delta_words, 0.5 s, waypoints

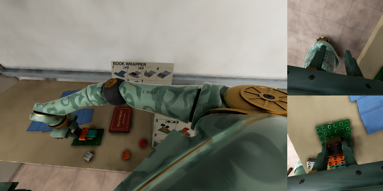R -362 521 190, 0 100 0, -1 0 100, 30. L -441 509 -62, 0 100 -1, 0 1 100, 42. Base. Head -41 49. Camera 594, 0 75 66, 100 0 0

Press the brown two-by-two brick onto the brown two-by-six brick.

R right 4 down 2 tipaway 0 close 30 L right 0 B500500500
